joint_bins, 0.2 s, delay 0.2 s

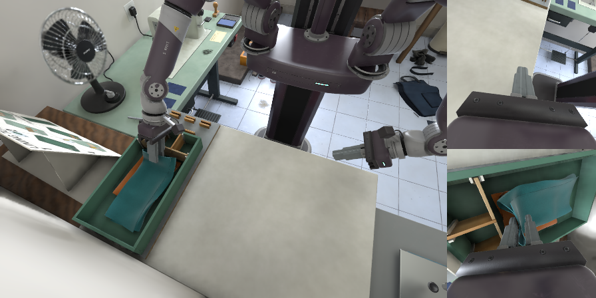R joints 20 32 32 75 -152 -18 -134, 580 -338 78, 44 0 -90, 90 -1 44, 19. L joints 29 13 57 89 -123 -61 -157, 375 174 85, 12 -78 -62, -99 -16 1, 0. Torso joints 702. Base. Camera 814 15 657, -49 -25 -84, -39 92 -4

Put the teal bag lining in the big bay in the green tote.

130 104 152 118 167 129 92 50 128 128 128 128 128 128 128 0 128 128 128 128
